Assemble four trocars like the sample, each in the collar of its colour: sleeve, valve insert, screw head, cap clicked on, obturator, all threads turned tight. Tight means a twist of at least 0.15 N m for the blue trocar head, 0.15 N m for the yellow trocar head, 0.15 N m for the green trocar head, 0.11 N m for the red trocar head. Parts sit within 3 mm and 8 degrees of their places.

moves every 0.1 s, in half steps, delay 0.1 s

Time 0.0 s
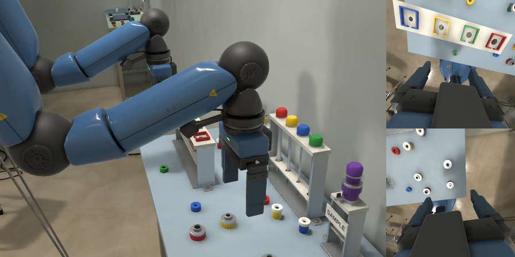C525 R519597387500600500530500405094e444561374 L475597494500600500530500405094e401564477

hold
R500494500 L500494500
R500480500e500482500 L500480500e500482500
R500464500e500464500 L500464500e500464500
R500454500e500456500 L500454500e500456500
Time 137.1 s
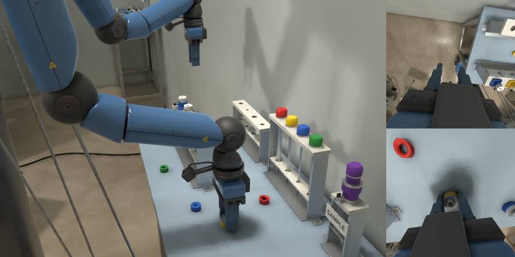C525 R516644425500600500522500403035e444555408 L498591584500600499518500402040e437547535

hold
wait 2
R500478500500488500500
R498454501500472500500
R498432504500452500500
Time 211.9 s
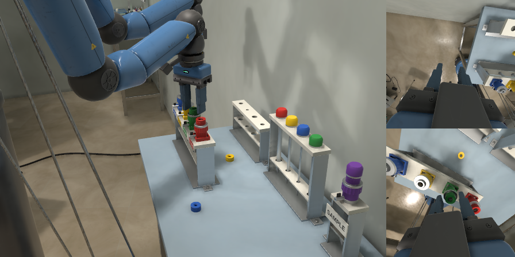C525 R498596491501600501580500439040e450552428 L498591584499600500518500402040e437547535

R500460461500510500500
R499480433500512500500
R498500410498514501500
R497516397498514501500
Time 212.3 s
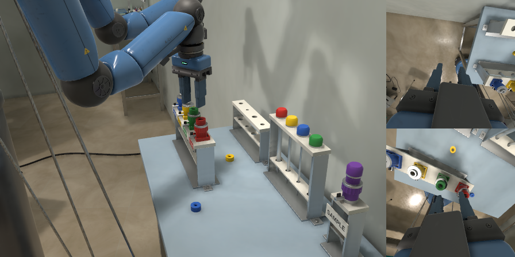C525 R497591478500600500574500433040e446554420 L498591585499600500518500402040e437547535

R499528393500516500500
R499540398500518500500
R499552405498518501500
R499568417497518499500
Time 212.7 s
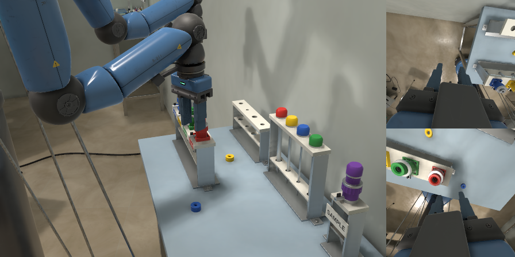C525 R497599455500600501565501424040e435556407 L498591584499600500518500402040e437547535

R499582428499518498500
R499592444500518500500
R500598458500518500500
R501596474499514498500
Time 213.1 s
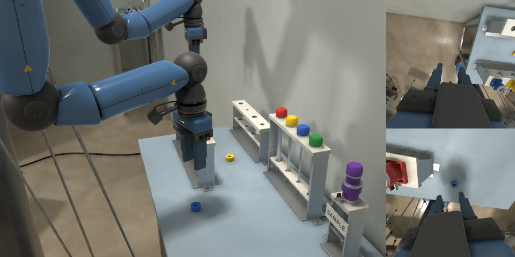C525 R497619442500600501553501415040e428555403 L498591584499600500518500402040e437547535

R500584488499512498500
R500562496500508500500
R500538500500504500500
R500518500
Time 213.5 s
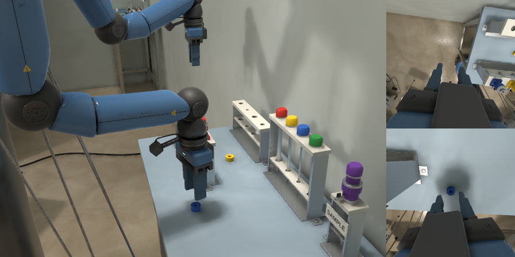C525 R497634441500600500548500412040e429555404 L498591584499600500518500402040e437547535

hold
hold
hold
R498498501500502500500
hold
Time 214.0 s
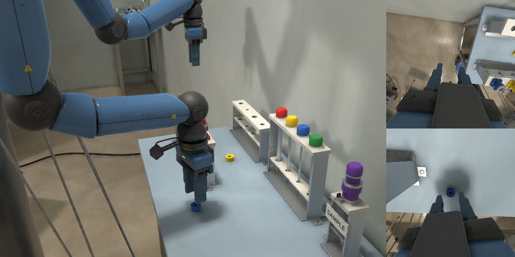C525 R497634440500600500548500412040e429555404 L498591584499600500518500402040e437547535

R500500500
hold
R500502500
R500518500
R499536498500498500500
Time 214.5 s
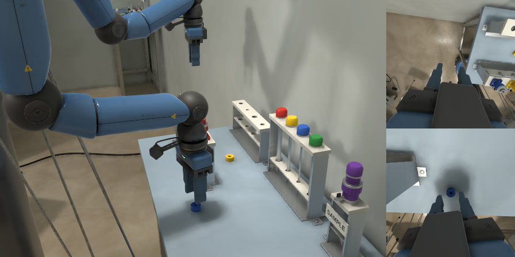C525 R497635441500600500547500412040e430556404 L498591584499600500518500402040e437547535

R499540498
R500536500500500500460
R501522502
R500508500
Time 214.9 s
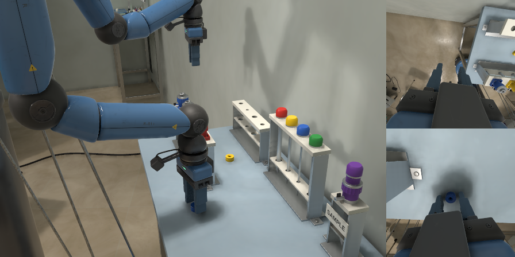C525 R497643440500600500547500412040e432556405 L498591584499600500518500402040e437547535

hold
hold
hold
hold
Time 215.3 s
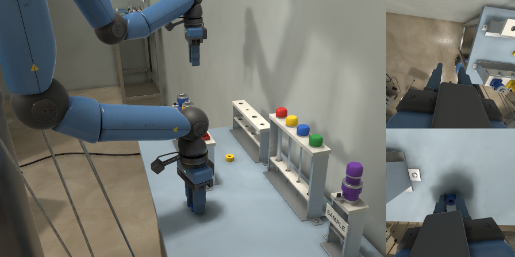C525 R497644440500600500547500412025e432556405 L498591584499600500518500402040e437547535

hold
R499480503500496500500
R495460508500494500500
R487446524500490500500
R477440544500486500500
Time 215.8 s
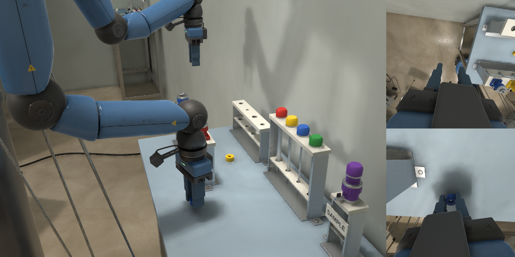C525 R496636443500600500552500414025e430556404 L498591584499600500518500402040e437547535

R466442564500484500500
R460448578500484500500
R460450585501484502500
R461450586501484502500
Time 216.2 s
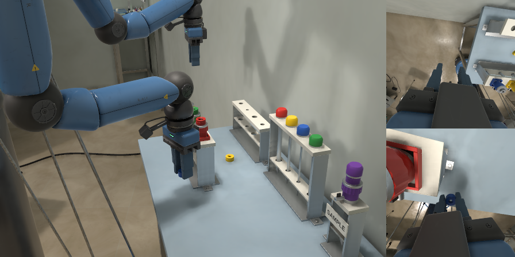C525 R488624459501600500562499421025e431556403 L498591584499600500518500402040e437547535

R464448587501484502500
R469448589501484502500
R477448591501484502500
R484448594500482500500
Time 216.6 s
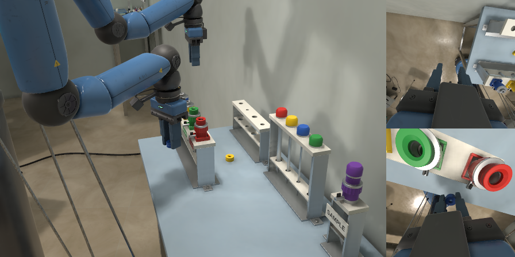C525 R481613478500600500571500430025e437555411 L498591584499600500518500402040e437547535

R493448593500482500500
R500448593501484502500
R509448593501484502500
R515448591500484500500
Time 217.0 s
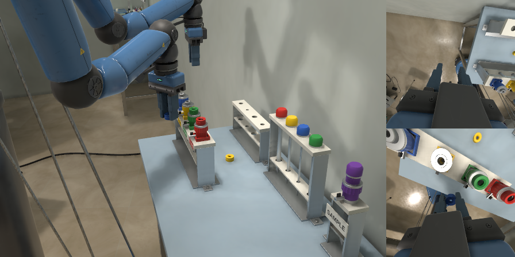C525 R480601499500600500580500439025e445552428 L498591584499600500518500402040e437547535

R521448590500484500500
R525450588502484499500
R524452583502484499500
R522460575500486500500
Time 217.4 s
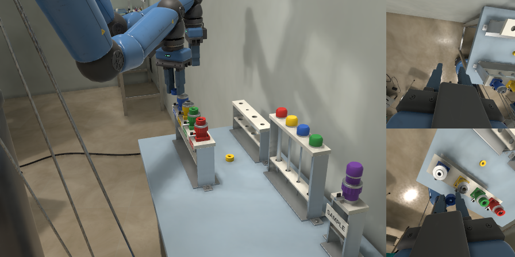C525 R485590518500600500586500450025e452544446 L498591584499600500518500402040e437547535

R517480560500486500500
R511502542502488499500
R507518524502490499500
R503524510
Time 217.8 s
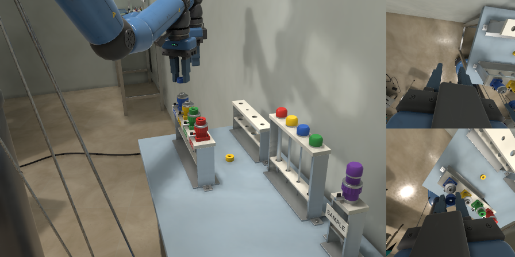C525 R488590528500600500591500458025e456538456 L498591585499600500518500402040e437547535

R500518500501498502500
hold
R499500498500498500500
hold
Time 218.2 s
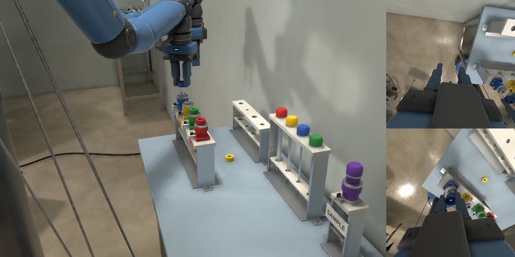C525 R488592528500600500591500459025e456538456 L498591584499600500518500402040e437547535

hold
R499514498
R501528497
R501526497
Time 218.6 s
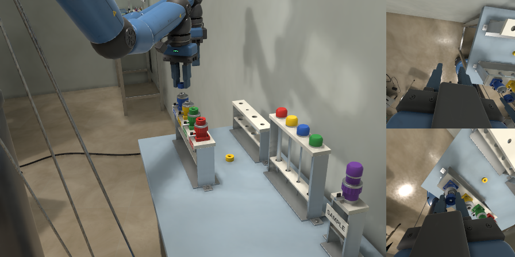C525 R488595528500600500591500460025e456538455 L498591584499600500518500402040e437547535

R499518498
R499516498
R499516498
hold
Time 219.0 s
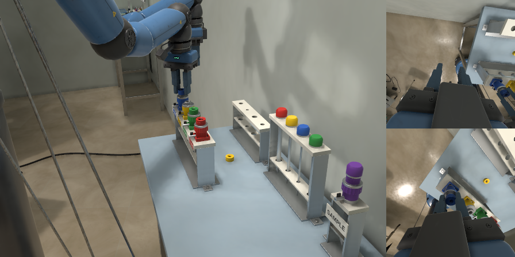C525 R488599528500600500591500460025e456538455 L498591584499600500518500402040e437547535

R500502500
hold
hold
R500508500
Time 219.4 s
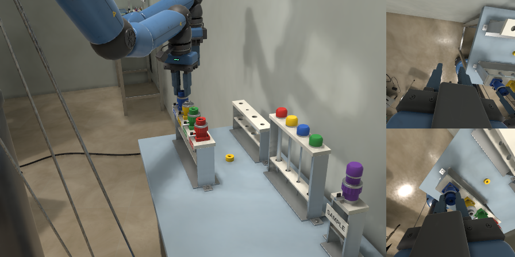C525 R488600528500600500591500460025e456538455 L498591584499600500518500402040e437547535

R500518500
R499528498
R499538498
hold
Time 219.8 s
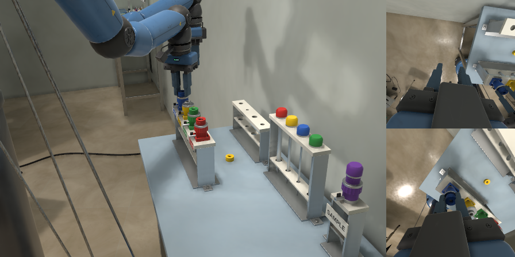C525 R488600528500600501591500459025e456537456 L497590584500600500518500402040e437547535

R501534497498502501500
R501518497
R499502498498500501500
R499492498
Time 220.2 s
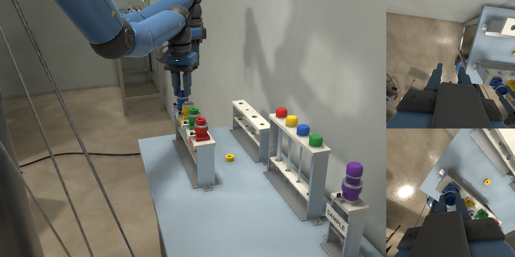C525 R488600528500600500591500459025e456538455 L498591584499600500518500402040e437547535

R499486498
hold
R498492497
hold
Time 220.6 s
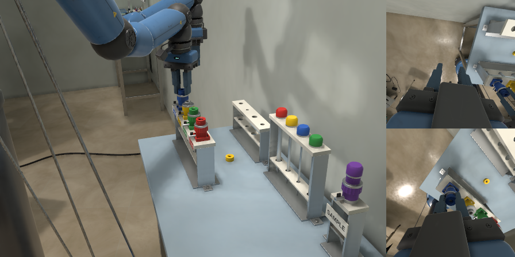C525 R488598528500600501591500459025e456539455 L498591584499600500518500402040e437547535

hold
hold
hold
hold
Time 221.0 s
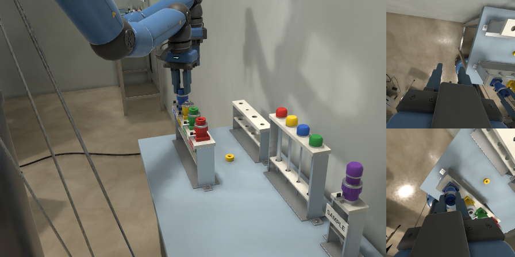C525 R488598528500600500591500459025e456539455 L498591585499600500518500402040e437547535

hold
R499506498
R499514498499500498515
hold
R501502497498500501500
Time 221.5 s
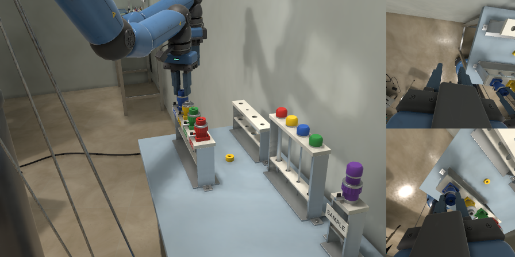C525 R488600528501600501591500459025e455539455 L498591584499600500518500402040e437547535

hold
hold
hold
R498496501 L501500497500502500500
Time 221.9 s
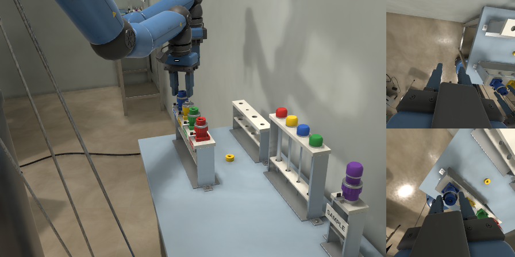C525 R488600528500600500591500459040e456538455 L498591584499600500518500402040e437547535

R498480501 L504508484500506500500
R500464496502500499500 L511518463500512500500
R499466479505500497500 L518530440500522500500
R496476458505500497500 L521538422500528500500
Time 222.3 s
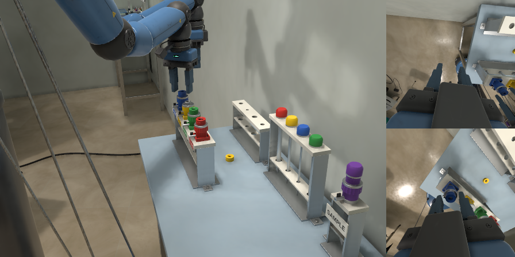C525 R488595527501600501591500459040e455540452 L500594579499600500511500401040e436548531

R491486431508500498500 L523542414500530500500
R490492410510500497500 L524544408500532500500
R489498400510500497500 L526546407499534498500
R488498395509500495500 L526546407499534498500
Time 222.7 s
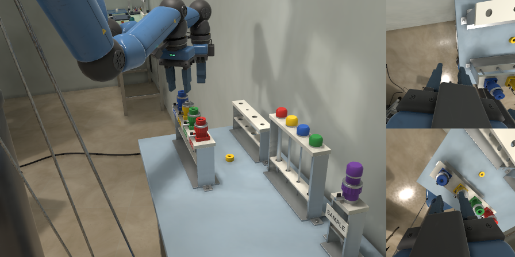C525 R487592511503600508591500459040e448550434 L505603560499600500487500401040e434551523

R488498395509500495500 L527546409499532498500
R490498394511500496500 L525546410500532500500
R490498394511500496500 L525546410500534500500
R488498395509500495500 L527546409499534498500
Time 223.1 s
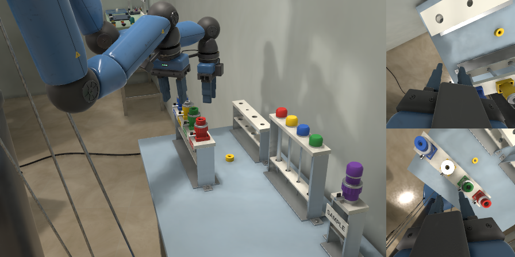C525 R484591488507598516591500459040e437555411 L511614540499600501462500407040e435551518

R487496393509500495500 L527546409499532498500
R488496395509500495500 L527544409499532498500
R490498406510500497500 L527544409499534498500
R491498419508500498500 L525544410499534498500
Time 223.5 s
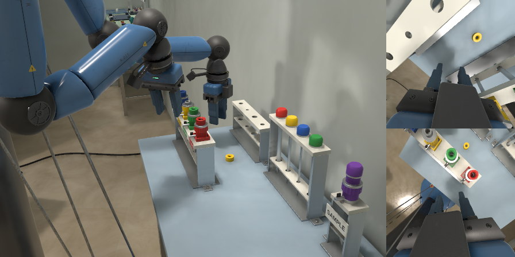C525 R482591465510597524591500459040e421554393 L517624519500600501440500420040e440549512

R494498440505500497500 L523540418499530498500
R496498463 L520534432500524500500
R497500483 L515526451500518500500
L511516468499512498500
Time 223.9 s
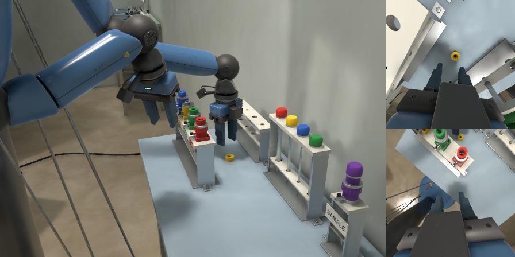C525 R480590453512595527591500459040e412551389 L522633503500600501425501434040e448546507

L505506485
R500500500
hold
L498500501
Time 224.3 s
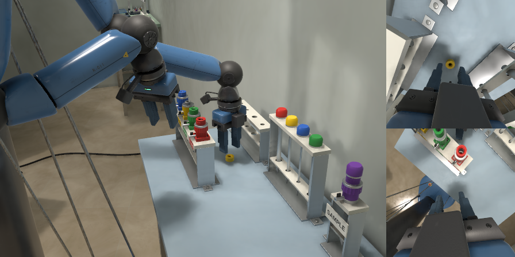C525 R481590453512596527591500459040e412551389 L523634500501600501422501437040e449545507

R500500500502500499500
hold
hold
hold
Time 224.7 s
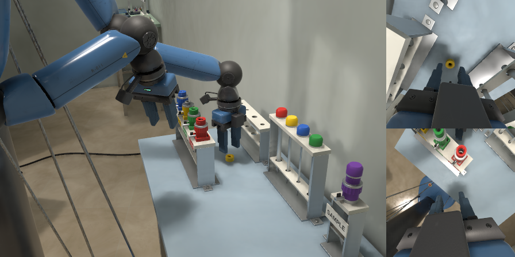C525 R481590453512595528591500459040e412551389 L523634500501600501422501437040e449546507

L501520502
L501538502499502503500
L501540502
L503534501500500500460
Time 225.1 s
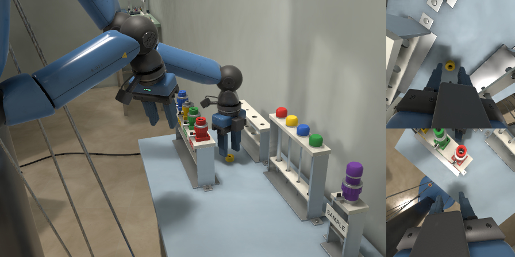C525 R480590453512595528591500459040e412551389 L523640500500600500422500438040e454542506

L500522500
L500508500
hold
hold
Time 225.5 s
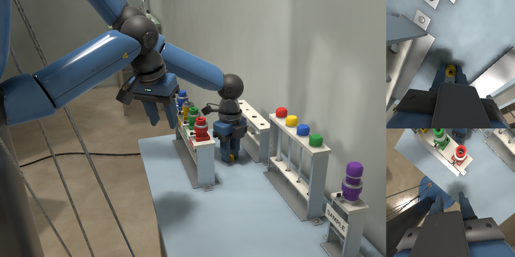C525 R481590453512595528591500459040e412551389 L523644500500600500422500437025e457540506

hold
hold
hold
L502480499500496500500
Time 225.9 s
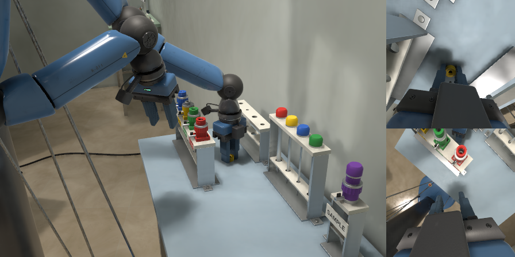C525 R481590453512595528591500459040e412551389 L523644500500600500422500438025e457541506

L499458498500488500500
L494434501500478500500
L490414503500470500500
L484402505498464501500
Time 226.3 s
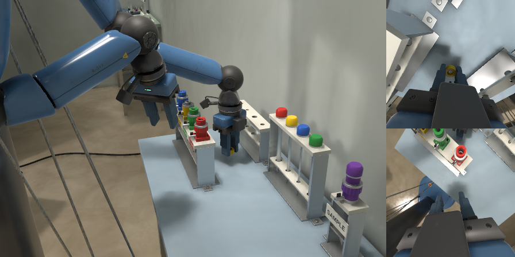C525 R481590453512595528591500459040e412551389 L523633500500600500430500429025e447547507

L478400506499462503500
L470402509501460502500
L459406513501460502500
L444414520498460501500
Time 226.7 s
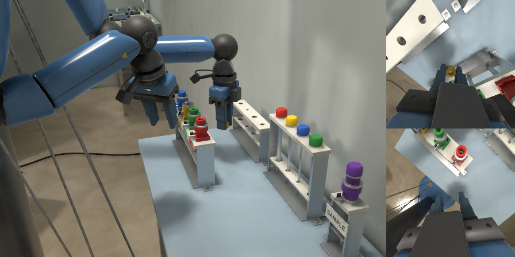C525 R481590453512595528591500459040e412551389 L517611502500600500453500412025e436551508

L432424522498460501500
L426434524501464502500
L426442524501466502500
L436456522501470502500
